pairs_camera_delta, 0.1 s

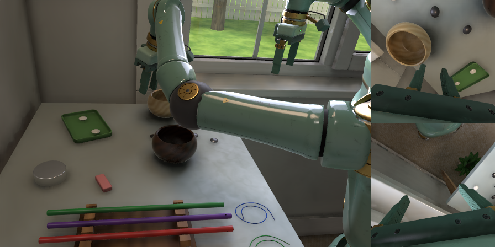R 289 -173 918, -8 88 48, -59 34 -73, 110. L -104 -102 872, -28 78 56, -56 35 -75, 34. Camera 437, 8 -88 -48

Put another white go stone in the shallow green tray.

R: position x=+0 y=+0 z=+0 rotation rx=+0.0 ry=+0.0 rz=+0.1 | L: position x=+55 y=-3 z=+13 rotation rx=-3.0 ry=+2.3 rz=-3.7
